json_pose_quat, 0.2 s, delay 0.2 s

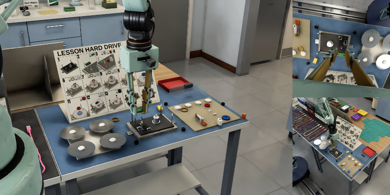R 714 202 85, -1 -1 -100, -92 40 1, 35. Base. Camera -110 -517 665, 69 57 -44, 64 -77 0
{"arm": {"position": [0.714, 0.202, 0.085], "rotation": [0.008, 0.550, -0.835, 0.002], "gripper": 0.035}, "base": [0.000, 0.000, 0.000]}

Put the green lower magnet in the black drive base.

{"arm": {"position": [0.714, 0.202, 0.065], "rotation": [0.001, 0.550, -0.835, 0.000], "gripper": 0.022}}
